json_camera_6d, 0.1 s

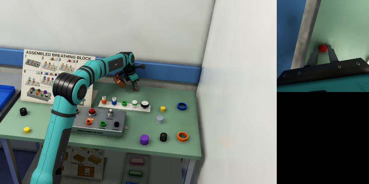R -18 -35 1829, 24 71 66, 41 54 -73, 30. Base. Camera 1845, 5 -82 -57
{"arm": {"position": [-0.018, -0.035, 1.829], "rotation": [0.878, -0.450, 0.163, 0.413, 0.540, -0.733], "gripper": 0.030}, "base": [0.000, 0.000, 0.000]}

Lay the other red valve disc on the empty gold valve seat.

{"arm": {"position": [-0.019, -0.034, 1.831], "rotation": [0.878, -0.450, 0.164, 0.413, 0.540, -0.733], "gripper": 0.030}, "base": [0.000, 0.000, 0.000]}
